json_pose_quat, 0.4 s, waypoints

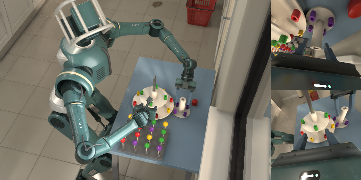R 383 -73 141, 4 86 -50, 100 -5 0, 61. L 548 55 88, -2 -64 -76, 100 -3 0, 56. Base. Camera 579 -1319 1577, -15 68 -72, 97 23 2
{"right": {"position": [0.383, -0.073, 0.141], "rotation": [0.344, -0.629, -0.597, -0.361], "gripper": 0.061}, "left": {"position": [0.548, 0.055, 0.088], "rotation": [0.239, 0.674, 0.655, -0.246], "gripper": 0.056}, "base": [0.000, 0.000, 0.000]}

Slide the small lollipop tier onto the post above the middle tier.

{"right": {"position": [0.383, -0.073, 0.142]}, "left": {"position": [0.549, 0.055, 0.078], "rotation": [0.238, 0.673, 0.655, -0.246], "gripper": 0.047}}
